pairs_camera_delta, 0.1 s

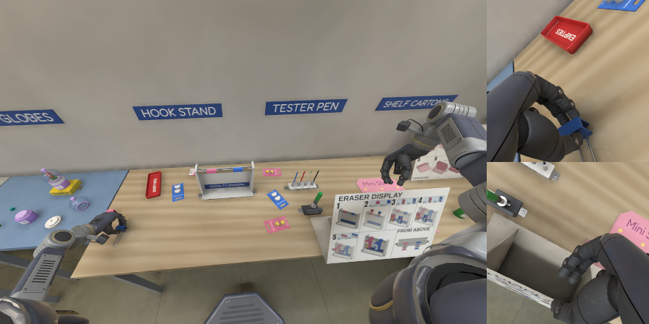R 537 68 578, -14 99 3, -3 -3 100, 27, tips 16 26 124, 23 67 126, 7 67 125, -10 40 66, -21 39 59. L -545 289 718, 0 62 78, -2 78 -62, 14, tips 15 -32 125, 24 -60 126, 6 -61 126, -10 -40 66, -21 -39 60. Base. Camera 745, 0 -70 -71

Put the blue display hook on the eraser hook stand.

R: position x=+0 y=+0 z=+0 grip=-1 thumb thumb_x=+0 thumb_y=-1 thumb_z=+0 index index_x=+0 index_y=+0 index_z=+0 middle middle_x=+0 middle_y=+0 middle_z=+0 ring ring_x=+0 ring_y=+0 ring_z=+0 little little_x=-1 little_y=+0 little_z=+0 | L: position x=-1 y=+0 z=+1 grip=-14 thumb thumb_x=+3 thumb_y=-27 thumb_z=-12 index index_x=-2 index_y=+12 index_z=-5 middle middle_x=-1 middle_y=+12 middle_z=-6 ring ring_x=+0 ring_y=+0 ring_z=-2 little little_x=+0 little_y=+0 little_z=-2 | base forward=+0 left=+0 turn_left=+0.0
